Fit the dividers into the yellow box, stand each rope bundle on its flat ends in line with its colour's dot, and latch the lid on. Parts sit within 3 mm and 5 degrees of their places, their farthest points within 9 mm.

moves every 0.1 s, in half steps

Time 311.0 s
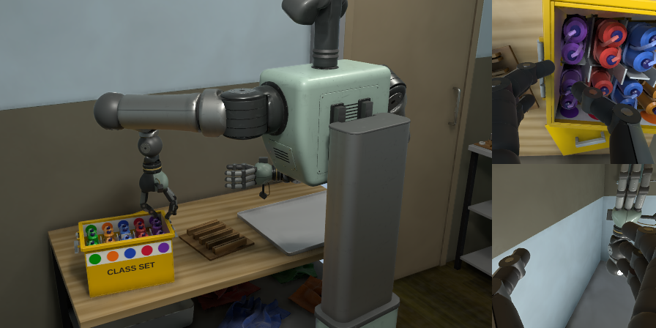C521 R485667678400500502498500400102t500439645i523559647m500559647r477559647e627635676 L426689638502600496407501464046t500506643i523471647m500443647r477446647e415586575

L500500502502462502500
L500500500503462503500e500500498
L502500500501462504500
L502500500500462502500
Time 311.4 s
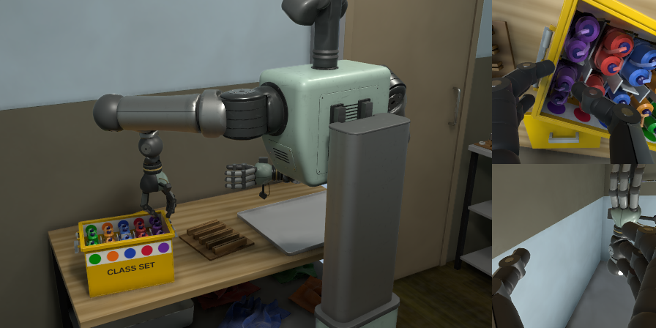C521 R485668678400500502498500400102t500439645i523559647m500559647r477559647e627635676 L425689639501600498421499439046t500506643i523471647m500443647r477446647e415587575

L502500500502462502500
L500500500502462502500
L500500500502464502500
L500500500502464502500
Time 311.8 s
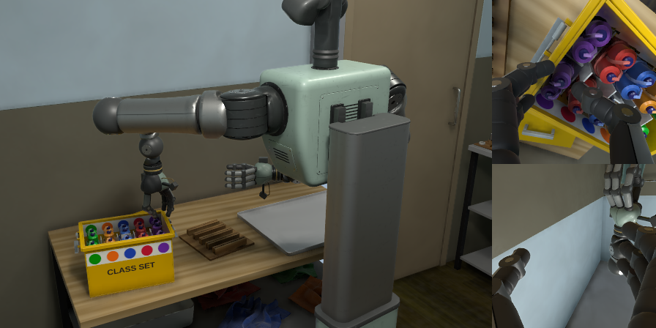C521 R485667678400500502498500400102t500439645i523559647m500559647r477559647e627635676 L425690639500600499441499419046t500506643i523471647m500443647r477446647e415589573

L502500500502462500500
L502502500502462500500
L500500500502462500500
L502500500502462500500
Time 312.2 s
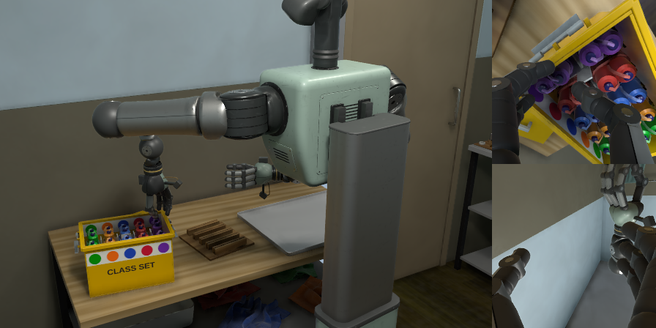C521 R485667678400500502498500400102t500439645i523559647m500559647r477559647e627635676 L425690640500600501467501406046t500506643i523471647m500443647r477446647e415591572

L502500500504462499500
L502500498504462499500e499504496
L500500498502464500500
L500500502502462502500
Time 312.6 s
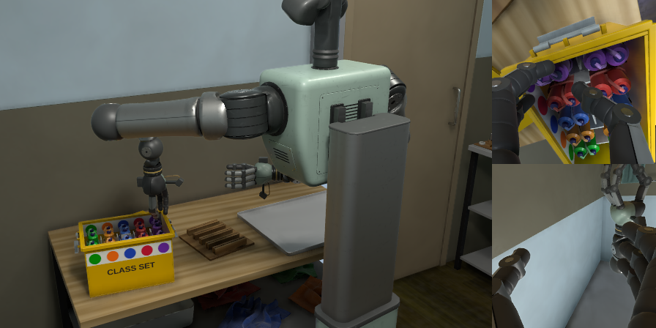C521 R485667678400500502498500400102t500439645i523559647m500559647r477559647e627635676 L425690640500600503495503400046t500506643i523471647m500443647r477446647e414592571

L502502502502462502500
L504500499504462499500
L502500498504462499500
L500500500502462500500
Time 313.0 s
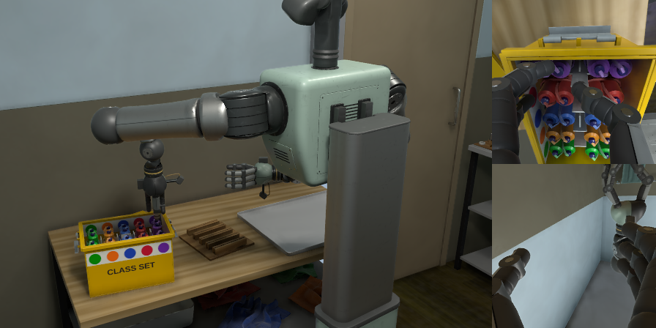C521 R485668678400500502498500400102t500439645i523559647m500559647r477559647e627635676 L425691640498600505524505403046t500506643i523471647m500443647r477446647e414594569

L500500500502464500500
L502500500502472500500
L502500500502480500500e501500504
L502498498500488500500
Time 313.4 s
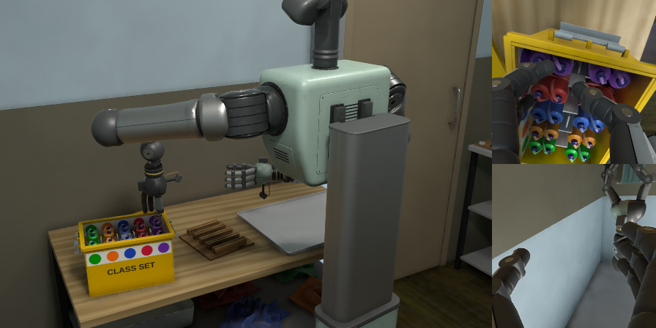C521 R485668678400500502498500400102t500439645i523559647m500559647r477559647e627635676 L425691641497600506545506411046t500506643i523471647m500443647r477446647e414595569

hold
L502498500
hold
Li500494500r500505500
Li500493501r500507501
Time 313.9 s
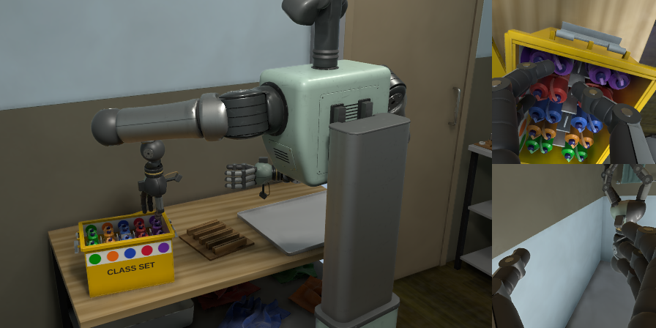C521 R485667678400500502498500400102t500439645i523559647m500559647r477559647e627635676 L425691641497600506547506412046t500506643i523470647m500443647r477446647e414595569

Li500493501r500507501
Li500493500r500507500
Li500493500r500507500
Li500493500r500507500
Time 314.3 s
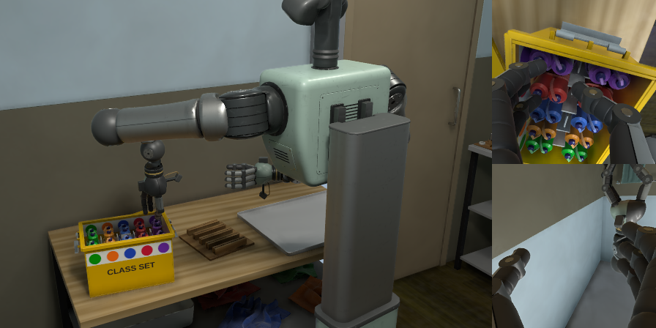C521 R485667678400500502498500400102t500439645i523559647m500559647r477559647e627635676 L425691641497600506547506412046t500506643i523461647m500443647r477455648e414595569

Li500493500r500507500
Li500493500r500507500
Li500493500r500507500
Li500493500r500507500
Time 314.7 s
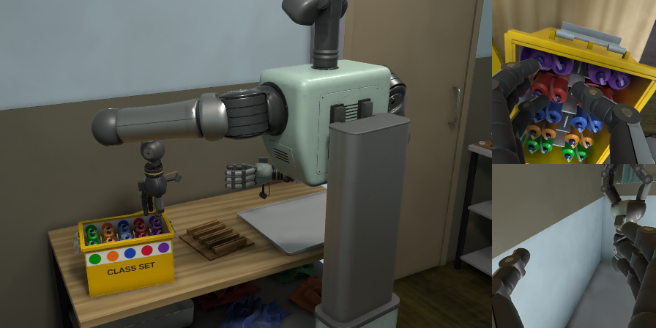C521 R485667678400500502498500400102t500439645i523559647m500559647r477559647e627635676 L425691641497600506547506412046t500506643i523453647m500443647r477463648e414595569

Li500494499r500507499
Li500495499
hold
L502500498502500502500r500502500
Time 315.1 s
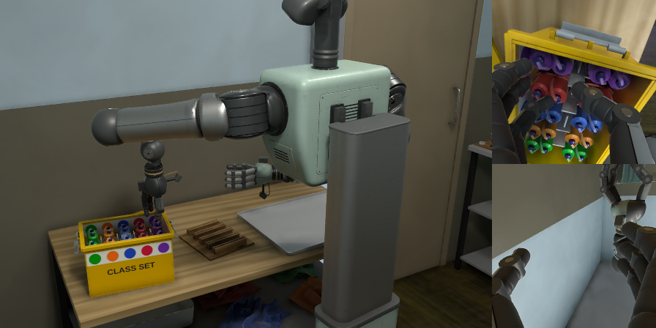C521 R485667678400500502498500400102t500439645i523559647m500559647r477559647e627635676 L425691641497600506547506412046t500506643i523447647m500443647r477469647e414595569

L502510502507502503500r500501500
L503522503511504504500
L503532503512504506500
L502536502509504504500
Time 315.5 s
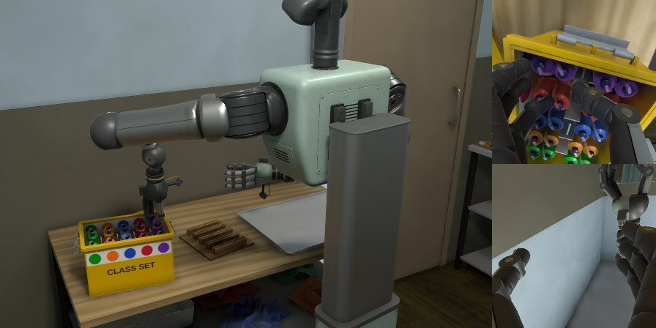C521 R485667678400500502498500400102t500439645i523559647m500559647r477559647e627635676 L425696642495599512545513411046t500506643i523446647m500443647r477470647e414597567

L500530502507502503500
L500520500
L502512498
L502506498
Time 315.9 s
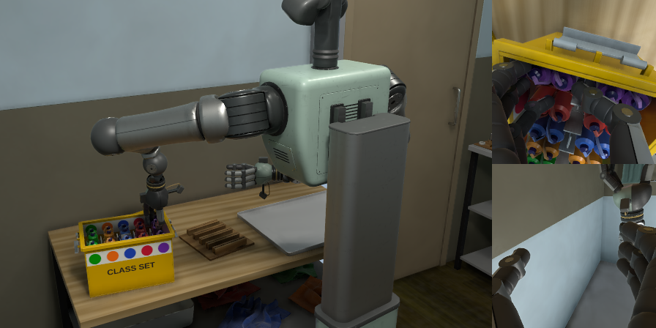C521 R485668678400500502498500400102t500439645i523559647m500559647r477559647e627635676 L425701642494599515544516411046t500506643i523446647m500442647r477470647e415600566

L502502498m500500499
Lm500500499
hold
Lt500501501
L502500498t500502501i500499500m500501500
L503500497500490500500t500502502m500502501
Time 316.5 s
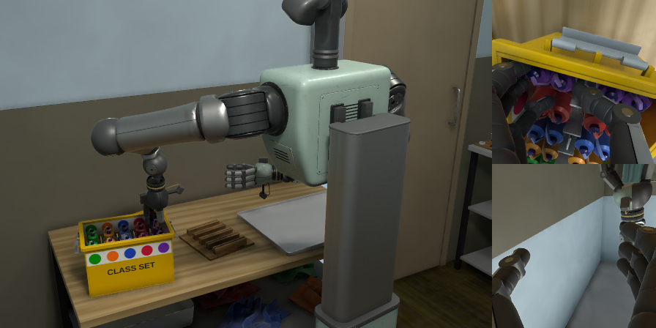C521 R485668678400500502498500400102t500439645i523559647m500559647r477559647e627635676 L425702642494599515544516411047t500507644i523446646m500442646r477470647e415600566

L503500495500482500500m500503502
L499498496500500500500i500500501
L495498495500518500500t500499500i500501501
L497500497500508500500t500498499i500502501m500505501
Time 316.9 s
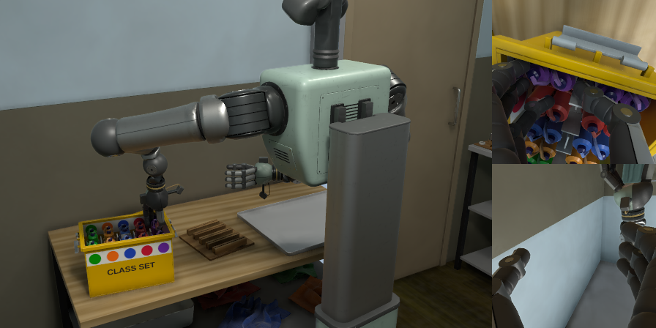C521 R485667678400500502498500400102t500439645i523559647m500559647r477559647e627635676 L425701642494599515544516412048t500508645i523445647m500442647r477470647e414601565

L504500499500490500500t500498498i500503500m500503500e503500512
L506500499498490500500m500501500e503500514
Lt500498498i500501500m500499499
L503496497i500501499m500498498
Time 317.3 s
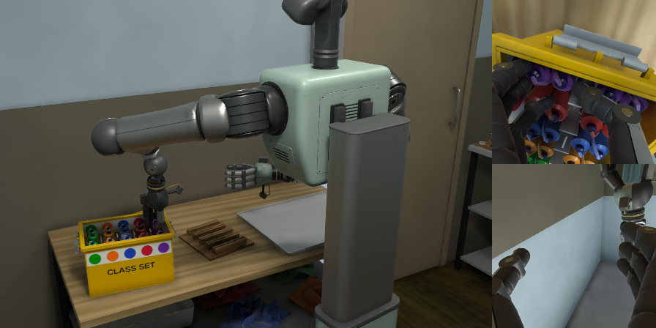C521 R485667678400500502498500400102t500439645i523559647m500559647r477559647e627635676 L425701642493599515548516414047t500507643i523446647m500442647r477470647e415600566

L502490498i500500499m500498498
L502476500m500499499
L502458500t500501500m500501500
L502444500m500502501
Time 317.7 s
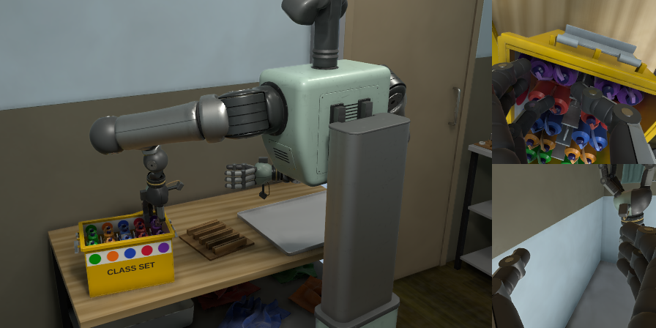C521 R485668678400500502498500400102t500439645i523559647m500559647r477559647e627635676 L425697642493599514548516414047t500506643i523446646m500441645r477470647e414598565

L502438500i500500501
L504458499
Le499490504
hold
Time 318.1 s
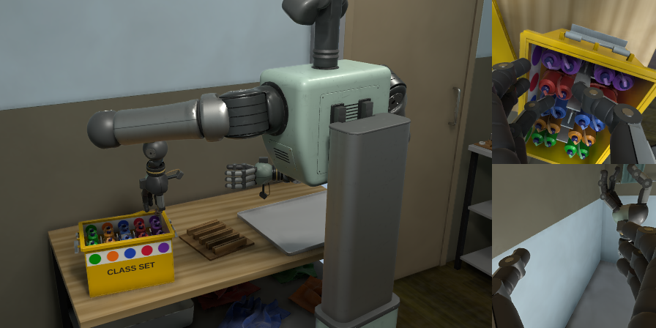C521 R485668678400500502498500400102t500439645i523559647m500559647r477559647e627635676 L425688642493599515548516414046t500506643i523446647m500443646r477470647e413595564

hold
L500492498500504500500
L502484498500510500500
L502486498498522502500
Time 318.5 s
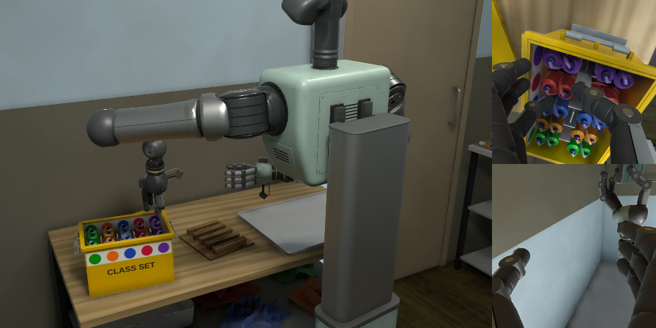C521 R485667678400500502498500400102t500439645i523559647m500559647r477559647e627635676 L425687642493599515545516412046t500507643i523446647m500443646r477470647e413594564

L503496495497532503500
L503500497495538503500
L502500498497538505500
L502500498497538505500
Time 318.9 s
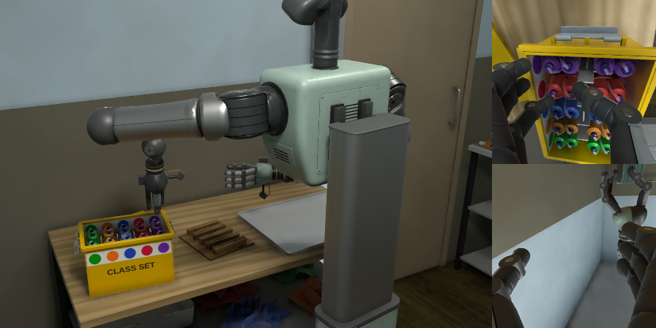C521 R485668678400500502498500400102t500439645i523559647m500559647r477559647e627635676 L425687641495599513520514403046t500507643i523446647m500443646r477470647e413593564

L502500498497538503500
L502498498497538503500e501488512
L501500496497538505500
L503500495495538505500
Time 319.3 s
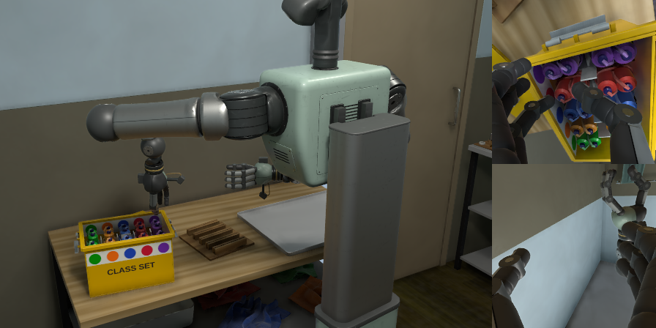C521 R485668678400500502498500400102t500439645i523559647m500559647r477559647e627635676 L425687641496599512491511401046t500507643i523446647m500443646r477470647e413591565

L503500497495538505500
L502500498497538505500
L501500496497538503500
L501500496497538503500
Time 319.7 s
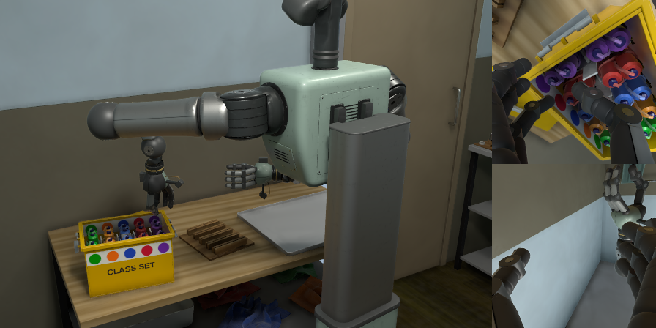C521 R485667678400500502498500400102t500439645i523559647m500559647r477559647e627635676 L425688640496599510462508408046t500507643i523446647m500443646r477470647e413590567

L502500498497538505500
L503498497497538505500
L503498497497538503500
L503500497497536503500
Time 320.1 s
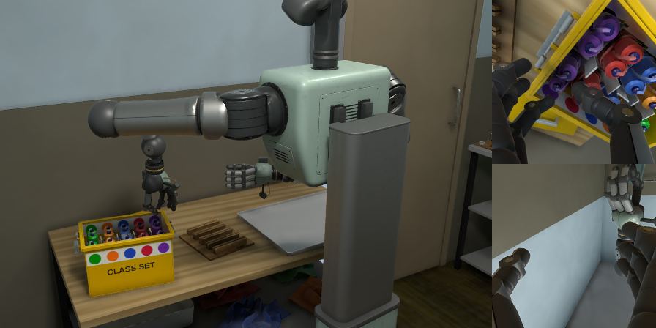C521 R485667678400500502498500400102t500439645i523559647m500559647r477559647e627635676 L426688640496600508437504423046t500507643i523446647m500443646r477470647e413589568

L501500496497538503500e502492510
L501500496496538501500
L502500498496538501500
L503502497498538502500
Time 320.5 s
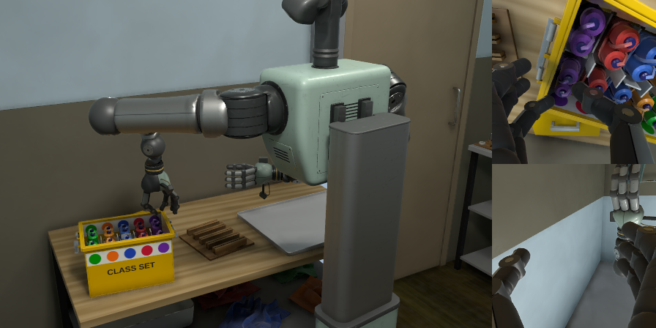C521 R485668678400500502498500400102t500439645i523559647m500559647r477559647e627634675 L426688640497600506417501444046t500507643i523446647m500443646r477470647e414588569

L502498498498538502500
L501498496498538500500
L502500498496538501500
L502502498497538503500e503492514
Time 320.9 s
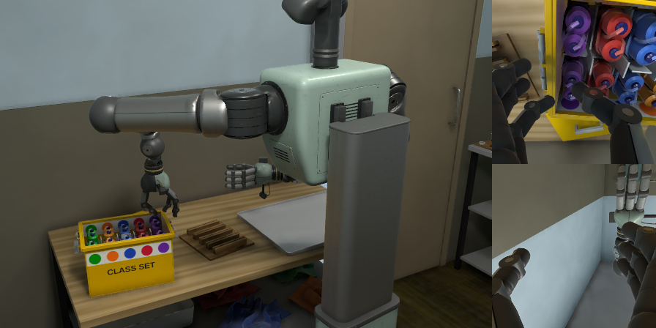C521 R485667678400500502498500400102t500439645i523559647m500559647r477559647e627634676 L426688639498600505405500470046t500507643i523446647m500443646r477470647e414587570

L503500497498538502500
L503498495498538500500
L503498495496538501500
L501500496497540503500
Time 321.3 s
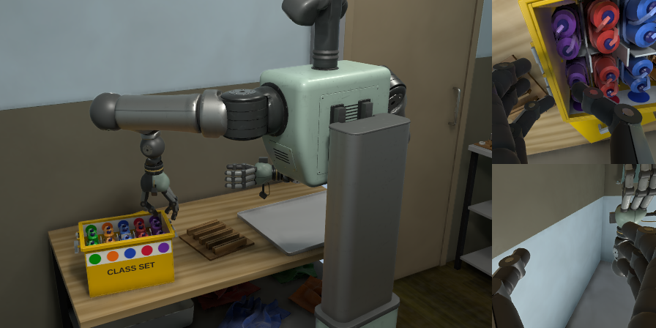C521 R485667678400500502498500400102t500439645i523559647m500559647r477559647e627635676 L426689639499600503400499499046t500507643i523446647m500443646r477470647e414585572

L502500498498538502500
L502500498498538500500
L503500497498538500500e503490514
L503500497498538500500
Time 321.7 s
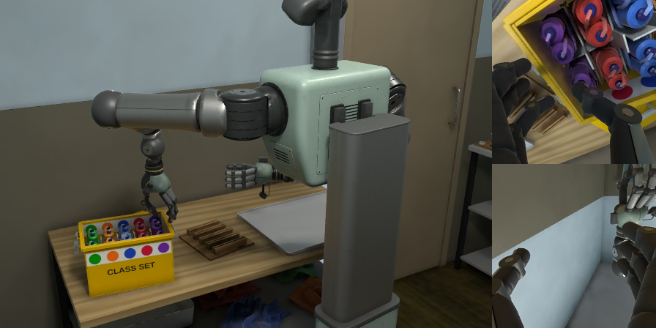C521 R485667678400500502498500400102t500439645i523559647m500559647r477559647e627635676 L426689639499600502404498528046t500507643i523446647m500443646r477470647e414584573

L502500498498538500500
L501500496498538500500
L501498496498538498500
L502500498498538498500
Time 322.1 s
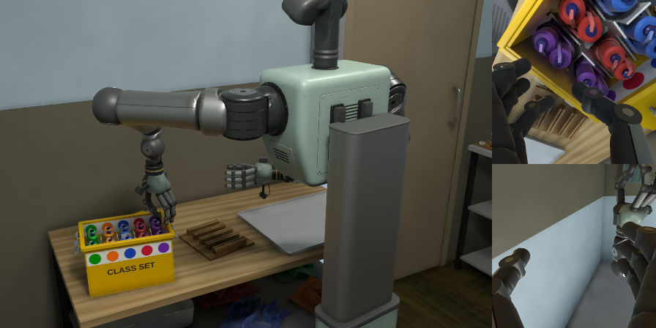C521 R485668678400500502498500400102t500439645i523559647m500559647r477559647e627635676 L426689638500600500416500555046t500507643i523446647m500443646r477470647e415582574

L502500498498538500500
L503500495500538500500
L503500495500538498500
L501500496498538498500
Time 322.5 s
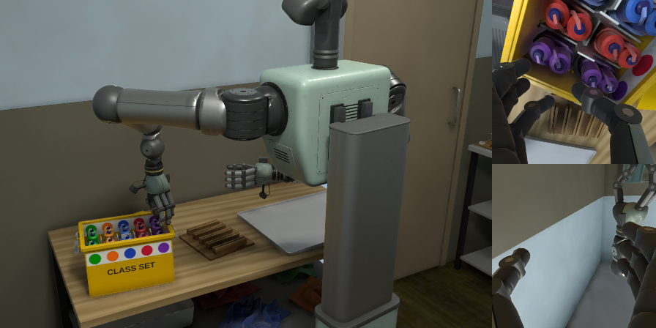C521 R485668678400500502498500400102t500439645i523559647m500559647r477559647e627635676 L426690638500600499436501577046t500507643i523446647m500443646r477470647e415582575

L502500498498538500500
L502500498498538500500e505490515
L503500497498538498500
L503498497498538498500
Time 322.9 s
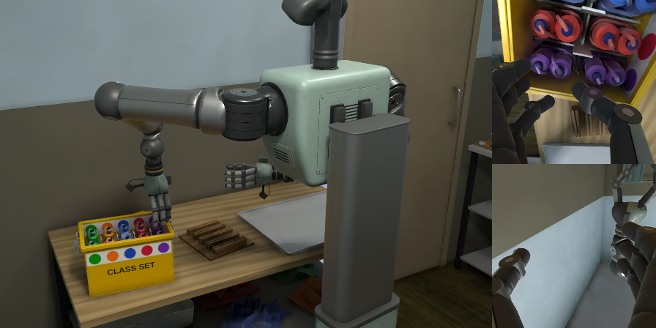C521 R485668678400500502498500400102t500439645i523559647m500559647r477559647e627635676 L426690637501600497461503592046t500507643i523446647m500443646r477470647e416580577

L502498498500536500500
L501500496500530500500
L501500496500522498500
L502498498500512500500
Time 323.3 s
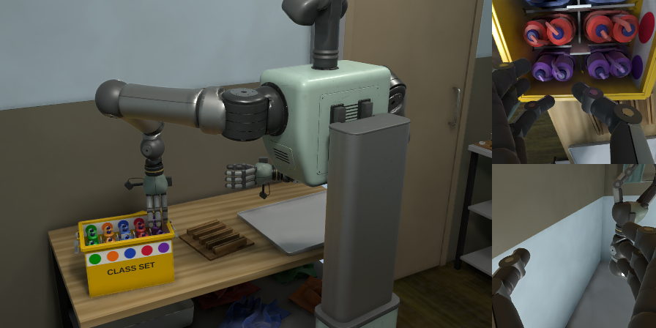C521 R485667678400500502498500400102t500439645i523559647m500559647r477559647e627635676 L426690637501600496482504598046t500507643i523446647m500443646r477470647e416579578

hold
hold
Li500507500r500494500
Lr500493501
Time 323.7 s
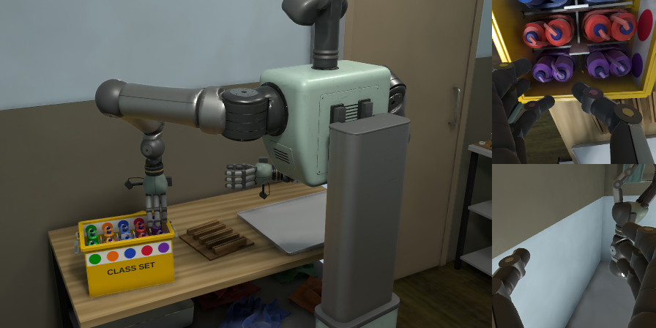C521 R485667678400500502498500400102t500439645i523559647m500559647r477559647e627635676 L426690637500600496484504599046t500507643i523447647m500443646r477469647e416578578

Li500507501r500493501
Li500507500r500493500
Li500507500r500493500
Li500507500r500493500
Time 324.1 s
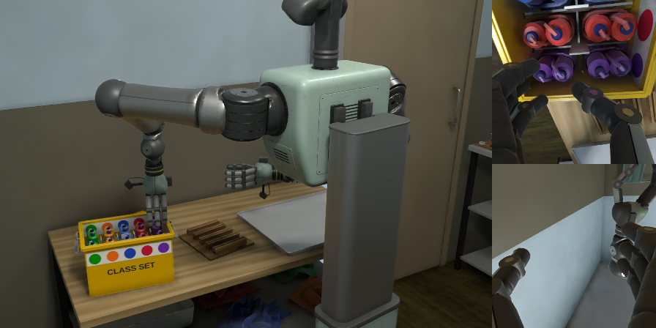C521 R485667678400500502498500400102t500439645i523559647m500559647r477559647e627635676 L426690637500600496484504599046t500507643i523456647m500443646r477461647e416578578

Li500507499r500493500
Li500507500r500493500
Li500507499r500493499
Li500506500r500493500
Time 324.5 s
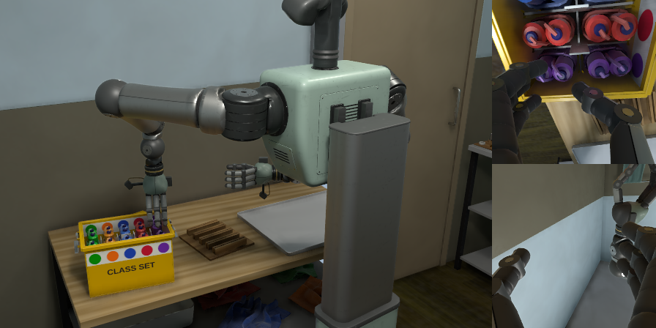C521 R485667678400500502498500400102t500439645i523559647m500559647r477559647e627635676 L426690637500600496484504599046t500507643i523464647m500443646r477453647e416578578

Li500506499r500494499
Li500505500r500495499
Li500503500
hold
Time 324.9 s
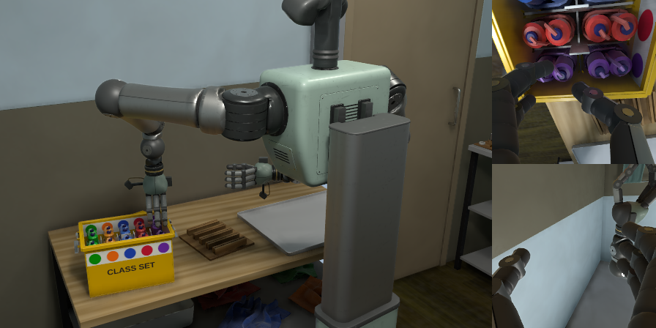C521 R485667678400500502498500400102t500439645i523559647m500559647r477559647e627635676 L426690637500600496484504599046t500507643i523470646m500443646r477446646e416579578

hold
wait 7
L503508497493504497500
L505520497488506494500
L507530496485508495500
